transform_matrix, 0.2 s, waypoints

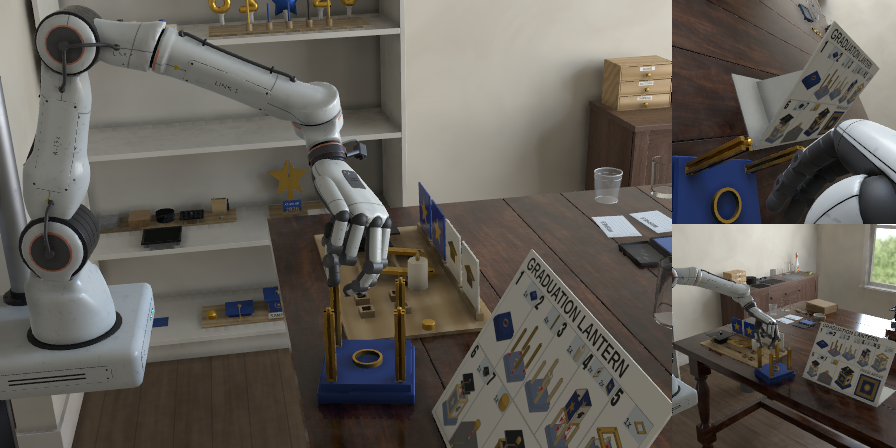R 546 -187 167, -28 -18 -94, 59 -81 -1, 23, tips 16 47 175, 34 91 178, 9 91 178, -14 57 94, -31 56 84. Base. Camera 406 -1478 778, 9 93 -37, 99 -11 -4
matrix: 0.761 0.587 -0.276 0.546 0.557 -0.810 -0.185 -0.187 -0.332 -0.013 -0.943 0.167; gripper: 0.023; thumb: 0.016 0.047 0.175; index: 0.034 0.091 0.178; middle: 0.009 0.091 0.178; ring: -0.014 0.057 0.094; little: -0.031 0.056 0.084
base: 0.000 0.000 0.000

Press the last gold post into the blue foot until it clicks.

matrix: 0.765 0.585 -0.269 0.547 0.553 -0.811 -0.189 -0.183 -0.329 -0.004 -0.944 0.176; gripper: 0.032; thumb: 0.029 0.037 0.178; little: -0.030 0.056 0.084
base: 0.000 0.000 0.001
